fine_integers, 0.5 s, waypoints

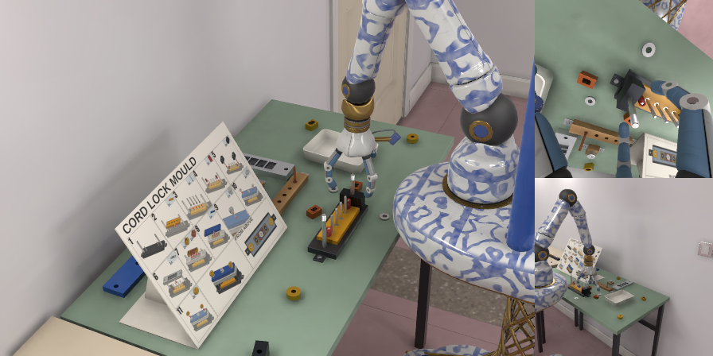R 364 -36 77, 0 5 -100, 1 100 5, 126, tips 0 -111 126, 44 25 147, -44 26 147. Base. Camera -243 1433 1209, 41 -71 -57, -88 -47 -5
36376,-3637,7683,85,31377,825,12609,0,-11149,12600,4396,2535,14704,-4402,2556,14689,0,0,0

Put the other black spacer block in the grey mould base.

35561,5776,12651,4002,31070,833,12556,0,-11248,12610,4359,2527,14703,-4362,2547,14689,5,-5,-1
